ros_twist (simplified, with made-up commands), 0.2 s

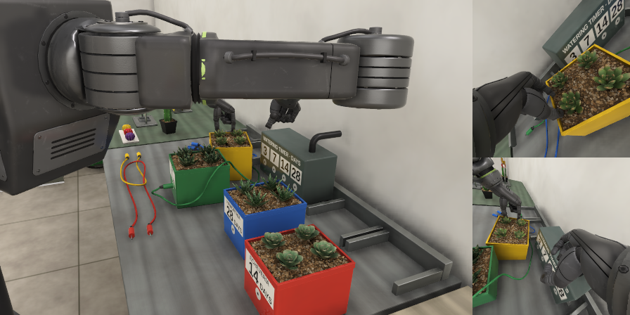R 563 -169 1020, -5 35 -93, 99 14 0, 11, tips 14 23 90, 15 56 91, 5 36 62, -8 34 56, -18 33 51. L 686 52 934, -2 -2 -100, -68 74 0, 17, tips 14 -20 107, 15 -63 108, 5 -37 59, -8 -34 53, -17 -33 48. Base. Camera -236 -554 1300, 79 48 -38, 52 -85 1

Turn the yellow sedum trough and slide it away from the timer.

right_twist: {linear: {x: 0.002, y: -0.001, z: -0.001}, angular: {x: 0.00, y: 0.00, z: 0.00}}
right_gripper: {position: 0.011}
right_thumb: {thumb_x: 0.000, thumb_y: 0.000, thumb_z: 0.000}
right_index: {index_x: 0.000, index_y: 0.000, index_z: 0.000}
right_middle: {middle_x: 0.000, middle_y: 0.000, middle_z: 0.000}
right_ring: {ring_x: 0.000, ring_y: 0.000, ring_z: 0.000}
right_little: {little_x: 0.000, little_y: 0.000, little_z: 0.000}
left_twist: {linear: {x: -0.020, y: 0.060, z: 0.000}, angular: {x: -0.07, y: 0.05, z: 0.48}}
left_gripper: {position: 0.023}
left_thumb: {thumb_x: -0.007, thumb_y: 0.066, thumb_z: 0.005}
left_index: {index_x: -0.004, index_y: -0.056, index_z: 0.004}
left_middle: {middle_x: 0.000, middle_y: 0.000, middle_z: -0.008}
left_ring: {ring_x: 0.000, ring_y: 0.000, ring_z: -0.005}
left_little: {little_x: -0.002, little_y: 0.004, little_z: -0.005}
cmd_vel: {linear: {x: -0.001, y: -0.001}, angular: {z: 0.00}}
